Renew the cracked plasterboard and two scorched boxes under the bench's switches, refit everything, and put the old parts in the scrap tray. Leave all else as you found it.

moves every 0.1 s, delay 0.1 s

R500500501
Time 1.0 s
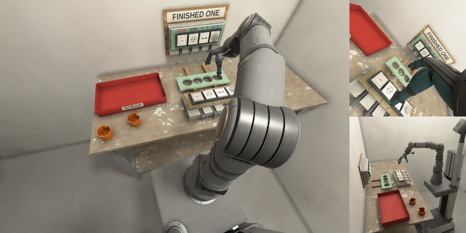C556 R540591371500600500466500594081t513490603i518589604m503590605e528545273

B499497499
B498489498
B496478496
B493466494
B491456492
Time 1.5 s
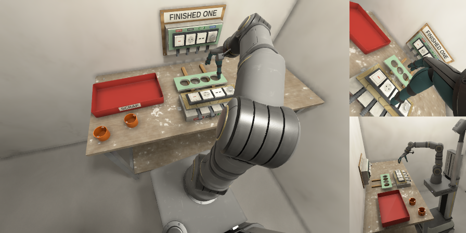C556 R540591371500600500466500594081t513490603i518589604m503590605e527545273

B489447490
B487440489
B486434488
B485430487
B485428486
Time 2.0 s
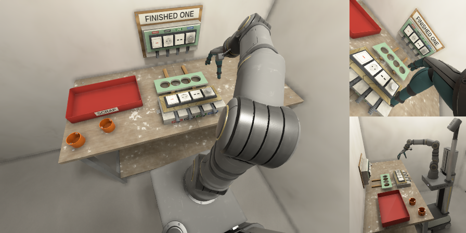C556 R540591371500600500466500594081t513490603i518589604m503590605e529545273

B484428486
B485431487
B486435488
B488441489
B490448491
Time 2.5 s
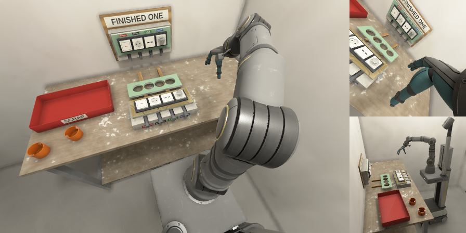C556 R540591371500600500466500594081t513490603i518589604m503590605e528545273

B492458492
B493468494
B495480496
B498491499
hold
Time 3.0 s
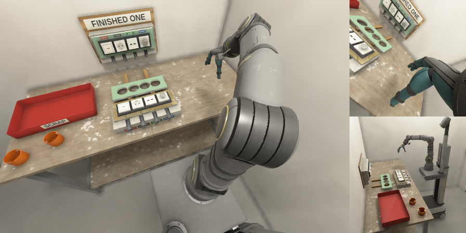C556 R540591371500600500466500594081t513490603i518589604m503590605e527545273

hold
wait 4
Ri501500500m501500500
Ri502500500
Rm502500500
hold
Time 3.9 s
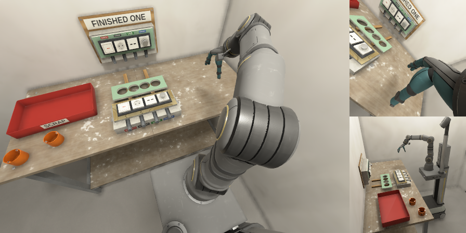C556 R540591371500600500466500594081t513490603i519589604m504590605e528545273

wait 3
R487504509t500502501i500495501m500497500
R473509518t500508501i500492501m500492500
R457514529t500510501m500490500
R449517533t500504501i500495500m500495500
R444518533t500502500m500496500
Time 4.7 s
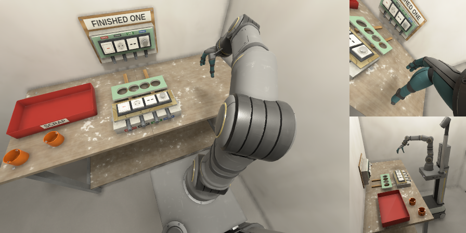C556 R535592374500600500466500594078t513493604i520582605m505584605e528545276

R441519531t500501500
R439520525
R437520519t500501499
R436520509t500503500i500497500m500497500
R436519501t500514501i500492500m500493499
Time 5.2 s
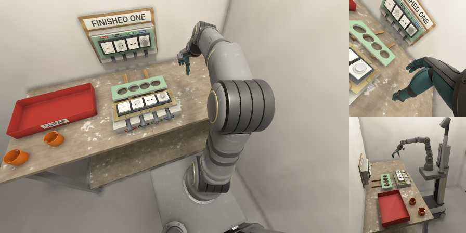C556 R509601387500600499466501594068t513499605i520579605m505579605e526547286

R436519493t500501500i501500500m500501500
R436519487i500503500m500503500
R437520482t500494499
R438520480i500502500
R439521478500501501500
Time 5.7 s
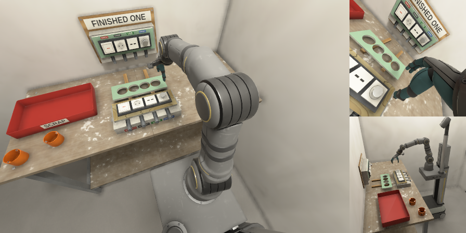C556 R482609384500600500466500594064t513502605i520578605m505578605e522548289

R440521478
R440523476
R441523476
R442524475
R443524475
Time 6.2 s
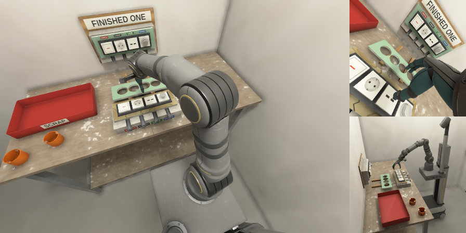C556 R456619375500600500467500594066t513500604i520579605m505579605e514550292

R445523476
R449523477
R462523484
R477523490
R491517496
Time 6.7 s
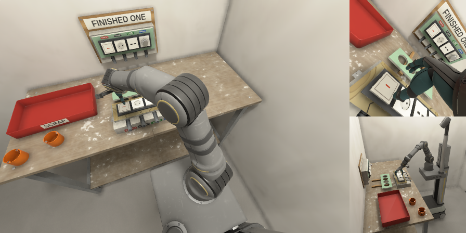C556 R435628366500600500467500594066t513500604i520579605m505579605e503555295

hold
hold
hold
hold
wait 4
R501499501
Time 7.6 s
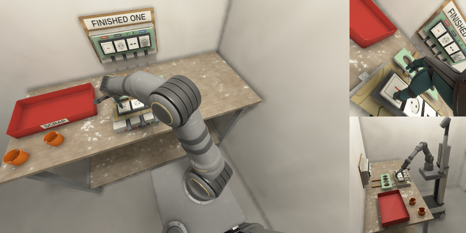C556 R431633364500600500467500594066t513500604i520579605m505579605e501556296

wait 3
R506506494
R511513489
R511520489
R507522494
R502517499
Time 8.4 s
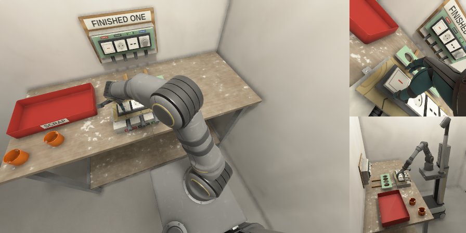C556 R434637361499600500467500594066t513500604i520579605m505579605e501555295

R501510500
hold
hold
hold
Rt500504500i500498500m500497501
Rt500506500i500496500m500494500
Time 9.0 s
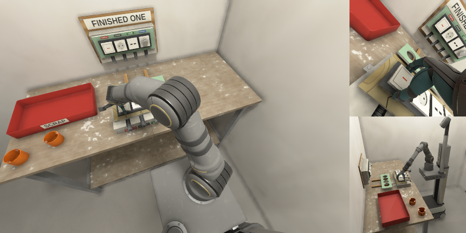C556 R434641361499600500467500594066t513500604i520579605m505579605e500556295

Rt500506500i500496500
Rt500506500i500496500m500495500
Rt500501500i500496500m500495500
Ri500501500m500500501
Rt501518499i499492500m500492500
Rt502537492i499483499m500483497
Rt504549483i498475496m499476493
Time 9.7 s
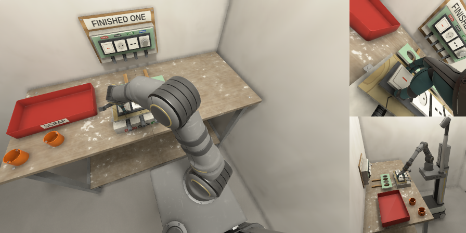C556 R434640361499600500467499594056t513506604i520574605m505574605e500556295

hold
Rt505548482i498474495m499475493
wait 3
R501499501502500500500
R501499501503500501500
R501498500505500502500
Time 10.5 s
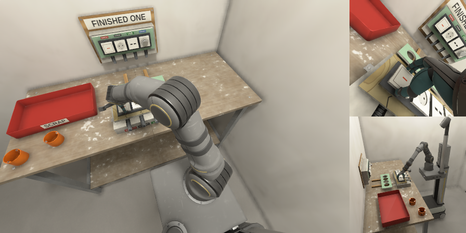C556 R434641361500600500466500594052t513508605i519573605m505573605e500556295

R501498500505500502500
R501498500505500502500
R501499501504500501500
R500499501503500501500
hold
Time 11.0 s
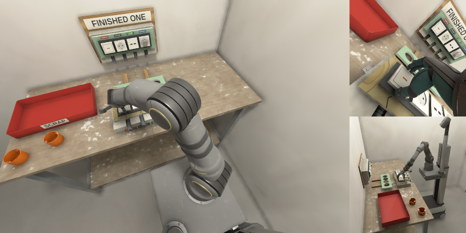C556 R434640360498600506466494594052t513508605i519573605m505573605e500555292

hold
hold
R501497502499500500500t504546483i499476496m500477494
R501493502498500499500t503539489i499480498m500481496
R500488503496500498500t502534492i499483499m500483497
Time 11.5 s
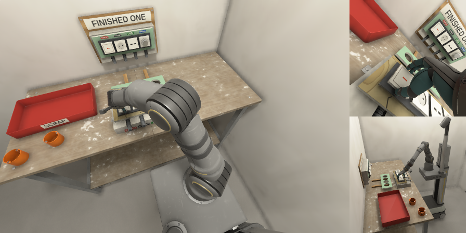C556 R434640361497600507466492594052t513508605i520572605m505573605e500555292

R501483503495500498500t502531494i499485499m500485498
R509477507t501528495i499486499m500486498
R520472512497500499500t501526495i499487499m499487498
R537476520t501525496
R550485527t502524496i499488499m499488498
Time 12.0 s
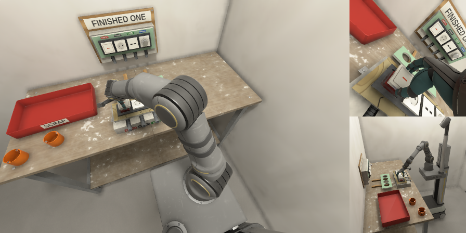C556 R436633362499600502467498594053t512507605i520573606m506573605e504553293

R559494533t502523496m500488498
R562498534499500500500t502523497
R562499534t501522497i500489499
R563500532m500489498
R563500531
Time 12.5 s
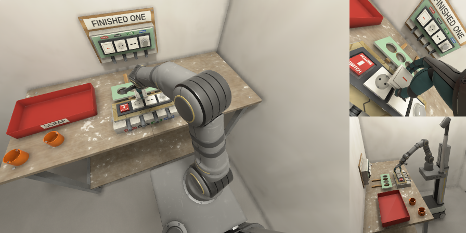C556 R459629375499600501466499594054t513507604i520573605m505573605e514550293

R564500529
R566500525
R568500520
R569500511
R569502504
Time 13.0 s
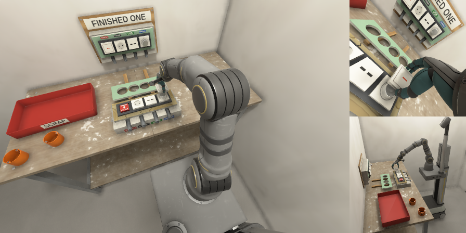C556 R486629386499600501467499594054t513507604i521573605m506573605e523550295

R567510498499500499500i499490500
R562522496
R550539496
R536551497t502522497
R521554498
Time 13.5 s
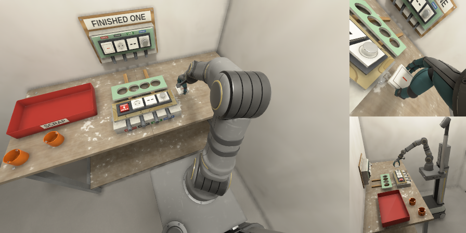C556 R513635386500600500467500594054t513507604i520573605m506573605e531549295

R511550499
R504541499
R501531500
R500519500
hold
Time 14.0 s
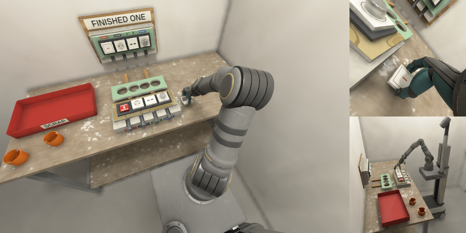C556 R518655385500600500467500594054t513507604i520573605m506573605e539555304

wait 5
R500500500
hold
hold
Rt501511499i499495500m500495499
Rt499500500i500499500m500499500
Rt500499500i500501500m500501500
Rt500499500i500502500m500502500
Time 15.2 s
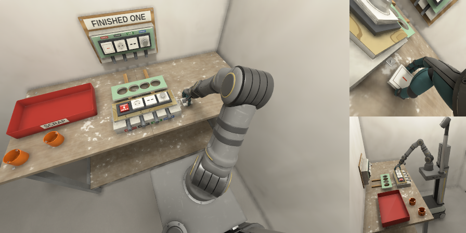C556 R518657385500600500467500594055t513506604i520573605m506573605e540556306

Rt500499500i500503500m500502500
Rt500498500i500503500m500503500
Rt500494500i500505500m500505500
Rt500495500i500503500m500504500
Rt500497500i500501500m500501500
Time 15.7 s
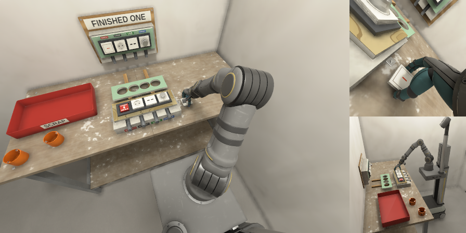C556 R518657385500600500467500594063t513502604i520578605m506577605e540556306

hold
Rt500501500
hold
R499491501
R499475501
R495456501
R489443500
R478440500
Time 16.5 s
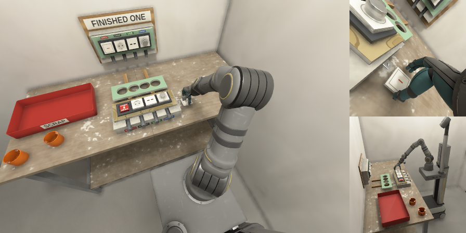C556 R518651385500600500467500594066t513500604i520579605m506579605e537554302

R464445501
R450459501
R440474502
R434487499
R431495494
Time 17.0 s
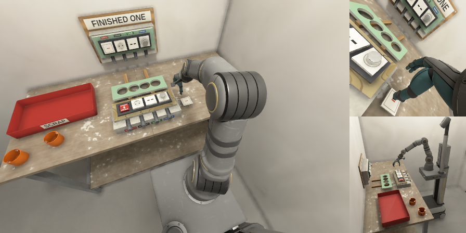C556 R502630386500600500467500594066t513500604i520579605m506579605e527549293

R431498487
R432500481
R435500475
R437500470
R440500467
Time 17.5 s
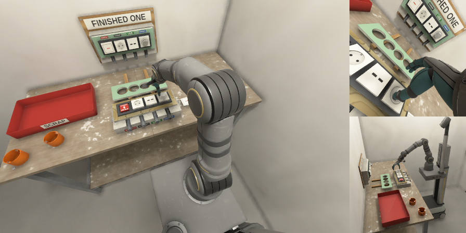C556 R477629381501600500467500594066t513500604i520579605m506579605e518550293

R443500466
R454504472
R469511481
R485514490
hold
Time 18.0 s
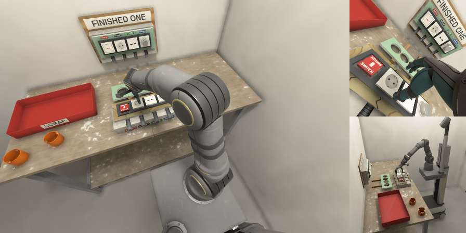C556 R452630368501600500467500594066t513500604i520579605m506579605e511550291

R499505499
hold
hold
hold
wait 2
R501508501
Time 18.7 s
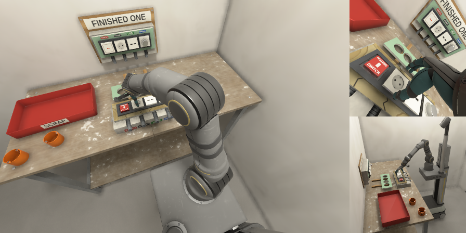C556 R450633367500600500467500594066t513500604i520579605m506579605e510551292

R500517501
R500523501e495505509
R500521500
R501513500
hold
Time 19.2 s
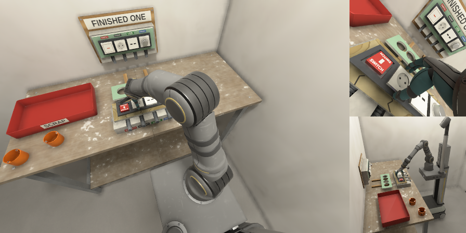C556 R450640367500600500467500594066t513500604i520579605m506579605e508552294

R501502500
hold
Rm499500500
Rt500504500i500497500m499497500
Rt500506500i500495500m500495500
Rt500506500i500495500m500494500
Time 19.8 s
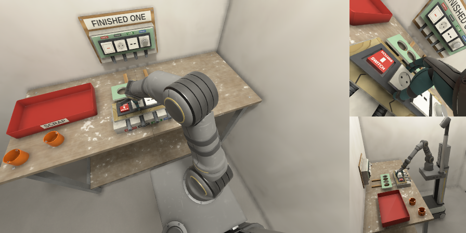C556 R450640367500600500467500594066t513500604i520579605m506579605e508552294

Rt500506500i500495500
Rt500501500i500495500m500495500
Ri499500500m500495500
Rt500510500i499496500m500496500
Rt501529496i499487500m500488499
Rt503545487i499477497m499479496
Rt504548483i498474496m499476494
Rt505548482i498473495m499475493
hold
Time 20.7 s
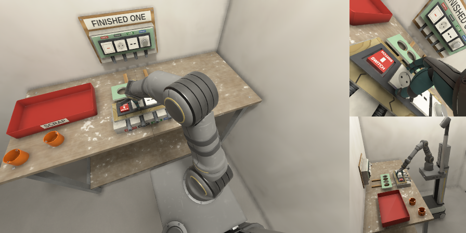C556 R450640367500600500467500594052t513508605i520573605m505573605e508552294

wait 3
R501500501502500501500
R501499501503500502500
R501499501505499502500
R500499501505500502500
R500499500505500502500
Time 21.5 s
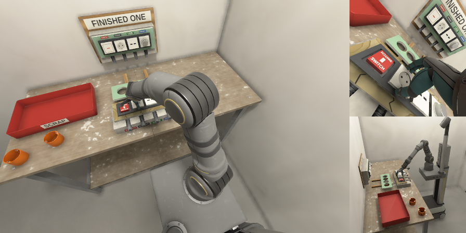C556 R450640367499600502467498594052t513508605i520573605m505573605e508552293

R500499500504500502500
hold
hold
hold
hold
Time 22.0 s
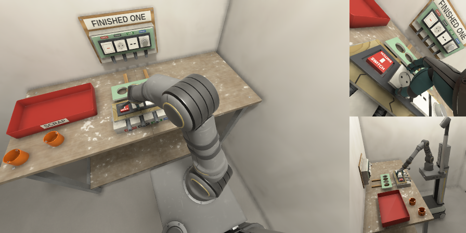C556 R450640366497600507466492594052t513508605i520573605m505573605e507551291

R500497502499500499500t503542486i498477496m500479495
R500493502498500499500t502536491i499481498m500482497
R500488503496500498500t502532492i499483498m500484497
R502483503495500498500t502529494i499485499m499486498
R509477508t501527495i499486499m499487498
R520472514t501526496m500488498
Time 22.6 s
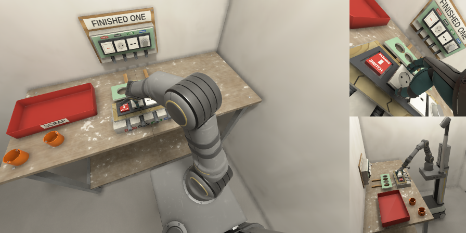C556 R450637367499600504466496594053t513507604i520573605m505573605e509551292

R535476524499500500500t501524496i499487499m500488498
R548485532i499488499m500489498
R558494537499500500500t502523496
R562498537t502523497
R565500534
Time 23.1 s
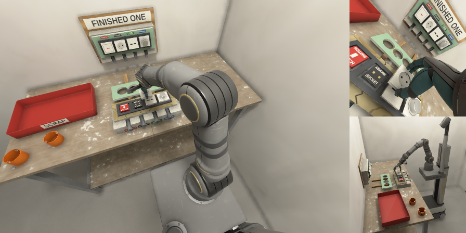C556 R465629376499600501466499594053t512507604i520573605m506573605e516550293

R566500530
R567500525
R568500521
R570500517t501522498i500489500m500490499
R571500514
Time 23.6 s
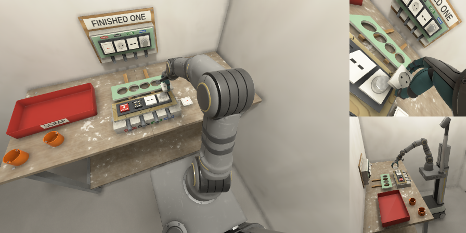C556 R492629388499600501466499594054t513506604i520572605m505573605e525550296

R572500510499500499500
R571502506t501522497
R569510504
R565520502
R553537502t502522497
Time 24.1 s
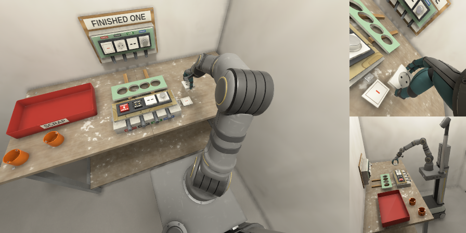C556 R522630392500600500466500594054t513507605i521573606m506573605e534551297

R539550501
R523555500
R512552500
R504542500
R501533500
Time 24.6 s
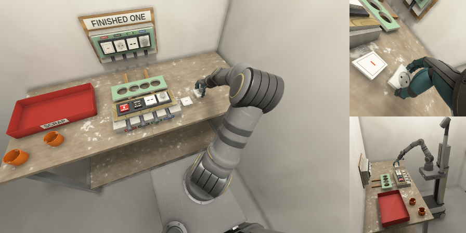C556 R537646393500600500466500594054t513507605i521573606m506573605e545557305

R500520500
hold
hold
hold
Rt501516499i499491500m499492499
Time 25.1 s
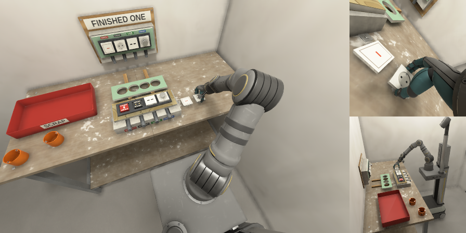C556 R538657393500600500466500594054t513507605i521573606m506573605e549561308

Rt500506500i500497500m500497500
Rt500499500i500501500m500501500
Rt500499500
Rt500499500i500502500m500502500
Rt500498500i500503500m500502500
Rt500495500i500505500m500505500
Rm500504500
Rt500497500i499501500m500502500
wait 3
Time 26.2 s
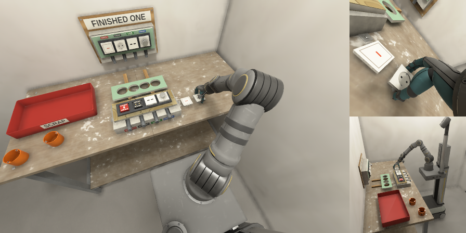C556 R538657393500600500466500594067t513500605i520578606m506579605e549561308

R500497500
R499485500
R498469500
R494453500
R488444500
R476445499
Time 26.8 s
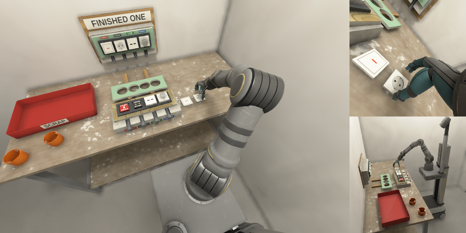C556 R537647393500600500466500594067t513500605i520578606m506579605e546557305

R464450499
R452463498
R444476498
R438488496
R436495494
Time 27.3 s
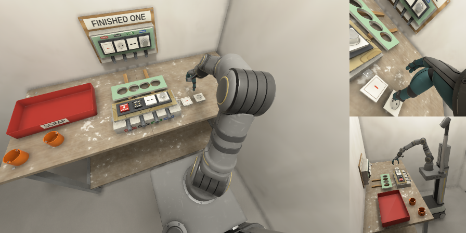C556 R520630392500600500466500594067t513500605i520578606m506579605e534551297

R436498490
R437500485
R439500480
R440500476
R441499473
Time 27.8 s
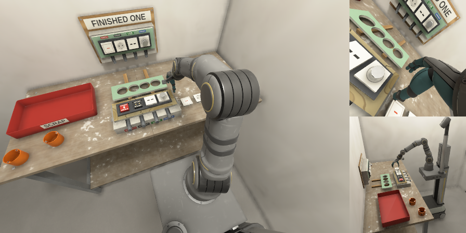C556 R493629386500600500466500594067t513500605i520578606m506579605e526549295

R443499472
R446500471
R452502474
R465508481
R480513489
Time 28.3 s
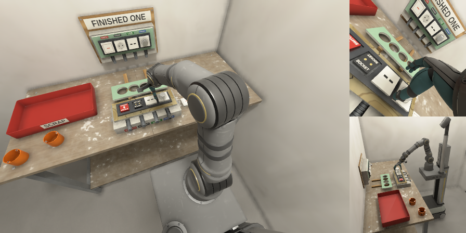C556 R470629375500600500466500594067t513500605i520578606m506579605e519548290

R492513496
R498507499
hold
hold
hold
hold
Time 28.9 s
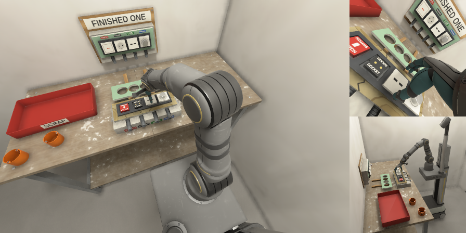C556 R467633373500600500466500594067t513500605i520578606m506579605e517549291

hold
R501509500
R501518500
R501524500
R501521501
R501514500
hold
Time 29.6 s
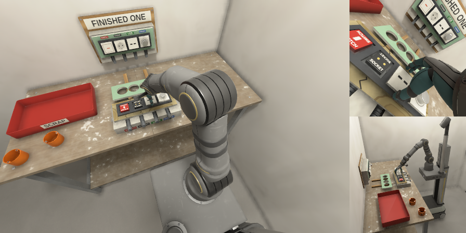C556 R467639373500600500466500594067t513500605i520578606m506579605e515550294

hold
hold
Rt500502500m500499500
Rt500512500i500495500m500494500
Rt501529498i499487500m499485499
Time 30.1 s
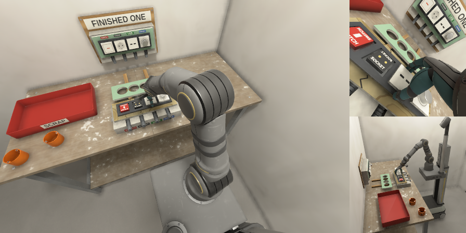C556 R467640373500600501466499594066t513501605i520578606m506579605e514550294

Rt503544490i499477498m499476496
Rt504546486i499475497m499477495
Rt505546483i498473495m500475493
Rt505546483m500475493
hold
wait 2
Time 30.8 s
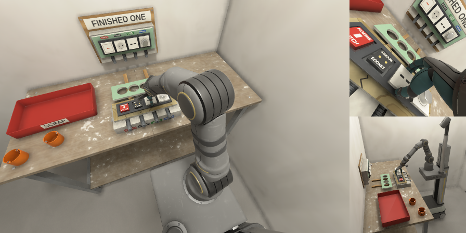C556 R467640373500600500466500594052t513508605i519573605m506573605e514550294

hold
R501501501501500501500
R501500501503500501500
R501500501505500502500
R501499500505500502500
R501500500505500502500
R501500500504500501500
